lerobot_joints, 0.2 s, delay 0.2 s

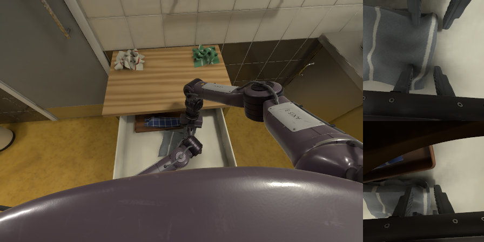R joints 62 9 -104 46 -69 10 138, 441 -83 28, -33 12 -94, -19 -98 -6, 36. L joints 9 6 -65 82 12 -76 44, 355 -64 26, 24 2 -97, -15 -99 -6, 36. Torso joints 770. Base. Camera 120 -7 787, 47 -5 -88, -11 -99 0
{"right_j1.pos": 62.2, "right_j2.pos": 9.3, "right_j3.pos": -104.1, "right_j4.pos": 45.8, "right_j5.pos": -68.7, "right_j6.pos": 9.8, "right_j7.pos": 137.9, "right_grip.pos": 33, "left_j1.pos": 8.9, "left_j2.pos": 5.7, "left_j3.pos": -64.9, "left_j4.pos": 82.4, "left_j5.pos": 11.9, "left_j6.pos": -75.9, "left_j7.pos": 44.0, "left_grip.pos": 33, "t1.pos": 769.9, "forward.pos": 0.0, "left.pos": 0.0, "turn_left.pos": 0.0}

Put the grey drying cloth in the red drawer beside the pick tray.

{"right_j1.pos": 61.7, "right_j2.pos": 8.6, "right_j3.pos": -104.4, "right_j4.pos": 44.0, "right_j5.pos": -68.1, "right_j6.pos": 10.3, "right_j7.pos": 137.1, "right_grip.pos": 33, "left_j1.pos": 9.5, "left_j2.pos": 5.0, "left_j3.pos": -65.4, "left_j4.pos": 80.8, "left_j5.pos": 12.0, "left_j6.pos": -75.6, "left_j7.pos": 44.1, "left_grip.pos": 33, "t1.pos": 769.9, "forward.pos": -0.1, "left.pos": 0.0, "turn_left.pos": 0.0}
